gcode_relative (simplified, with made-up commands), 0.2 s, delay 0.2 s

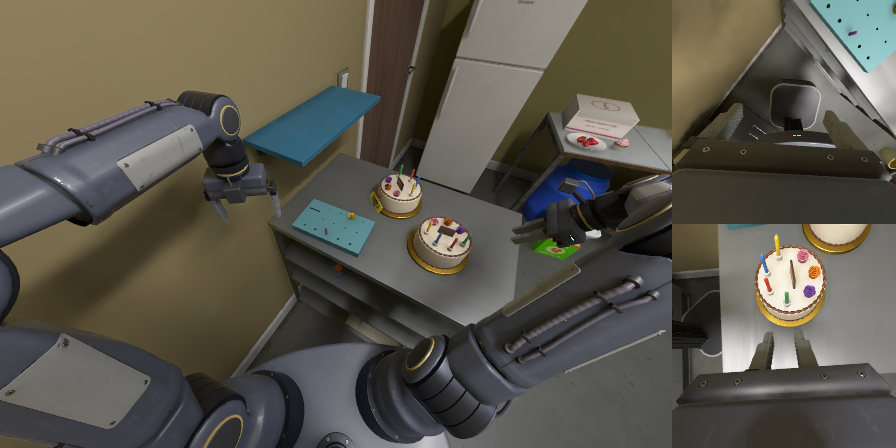R 342 -545 214, 32 40 -86, 78 -62 0, 27. L 424 137 309, 0 0 -100, 0 -100 0, 110. Base. Camera 48 -12 694, 64 -9 -77, -13 -99 0

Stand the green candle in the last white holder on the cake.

T1 G91 G1 X-4.4 Y-3.9 Z-5.3 A0.0 B0.0 C0.0 S96.2
T2 G91 G1 X0.3 Y-0.4 Z-0.1
